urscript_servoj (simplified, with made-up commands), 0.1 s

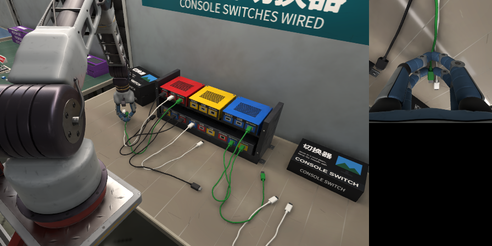R joints -38 63 89 0 27 -101, 659 369 833, 0 0 -100, -75 66 0, 0, tips 18 -2 146, 18 7 147, -18 12 146, -18 -12 146. Torso joints 564. Base. Camera 66 -386 1481, 66 46 -59, 58 -81 2
servoj([-0.6552, 1.1054, 1.5605, 0.0048, 0.4747, -1.7634])
rq_move(255)
set_thumb([0.018, -0.002, 0.146])
set_index([0.018, 0.007, 0.147])
set_middle([-0.018, 0.012, 0.146])
set_ring([-0.018, -0.012, 0.146])
set_torso([0.564])
set_base([0.000, 0.000, 0.0000])

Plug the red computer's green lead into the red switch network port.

servoj([-0.6949, 1.0377, 1.6428, 0.0050, 0.4604, -1.7304])
set_thumb([0.018, 0.036, 0.113])
set_index([0.018, -0.046, 0.094])
set_middle([-0.018, -0.039, 0.100])
set_ring([-0.018, 0.040, 0.100])
